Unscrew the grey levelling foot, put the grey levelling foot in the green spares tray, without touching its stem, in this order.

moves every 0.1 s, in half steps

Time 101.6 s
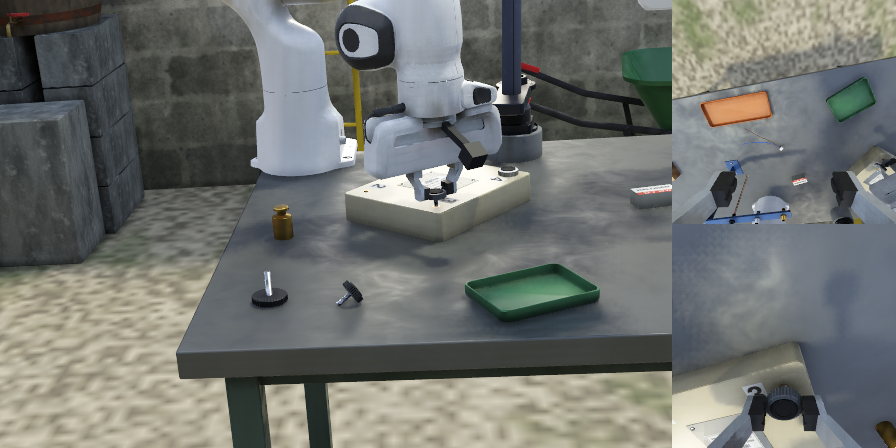C519 R521613597500600500417500445029e472475652 L594555519500600500403500525080e636467626

R498500500500394500500
R498500500500394500500
R498500500500396500500
R500500500500396500500e465512488
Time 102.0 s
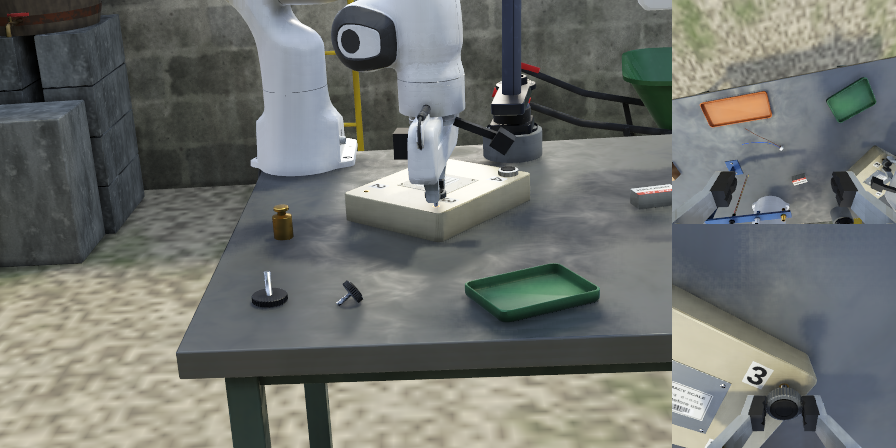C519 R521613597500600500485500401029e466477650 L594555519500600500403500525080e636467626

R500500500500396500500
R500500500500394498500
R500500500500394498500
R500500498500396500500
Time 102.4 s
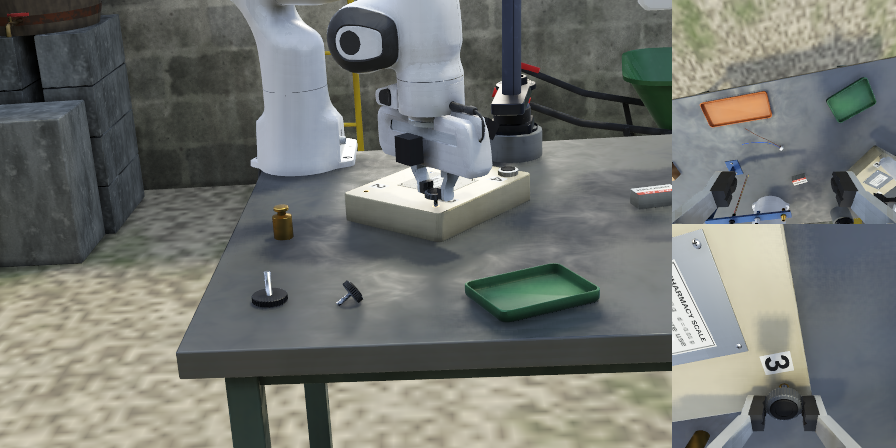C519 R521613597500600500564500423029e459480648 L594555519500600500403500525080e636467626

R500500498500396500500
R500500498500396500500
R500500498500394500500
R500500498500394500500e459524487
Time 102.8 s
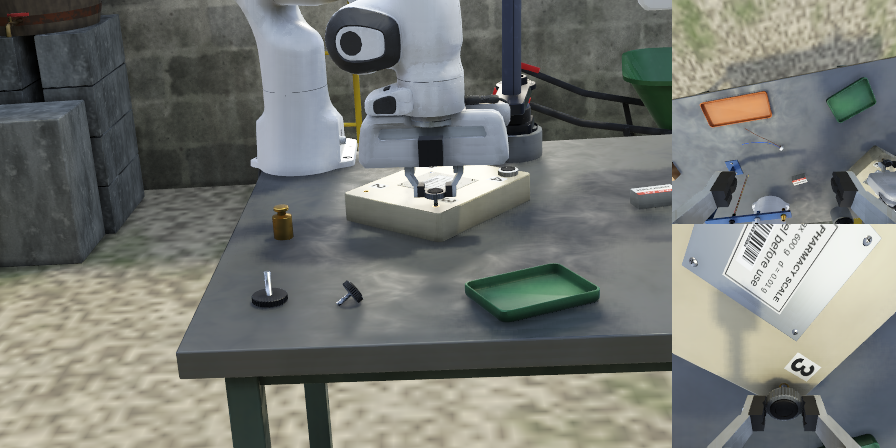C519 R521613597500600500600500495029e451483646 L594555519500600500403500525080e636467626

R500500498500396500500
R500500498502396500500
R500500500500394500500
R500500500500404500510
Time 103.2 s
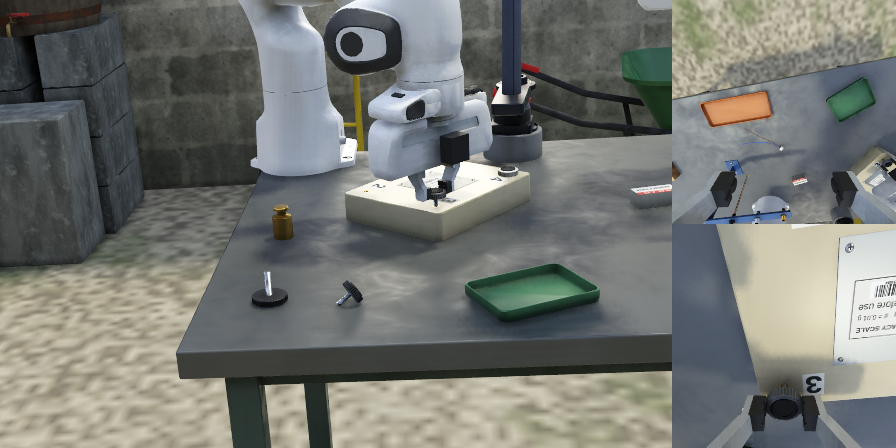C519 R521613597500600500570500571029e443488644 L594555520500600500403500525080e636467626

R500500500500446500509
R502500500500496500500
R500502500500550500500
R500502500500590500500
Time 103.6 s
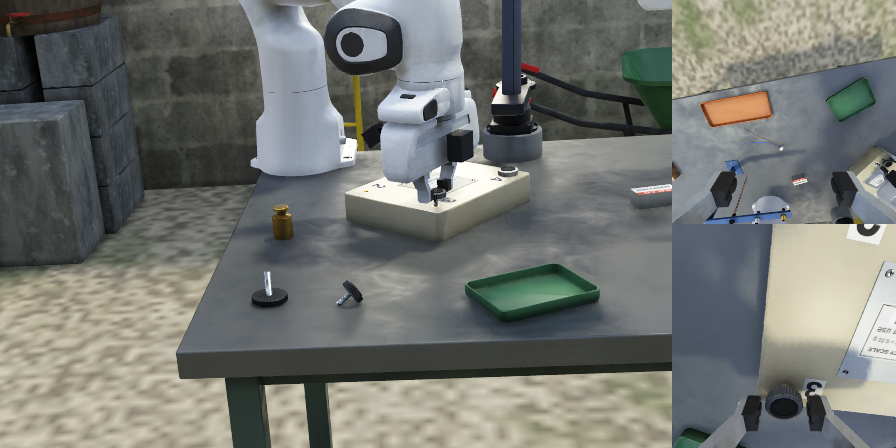C519 R521613596500600500565500576038e443489643 L594555519500600500403500525080e636467626

R500500500500604500500
R500500500500604500500
R500500500500604498500e526484507
R500500500500604498500e526484507
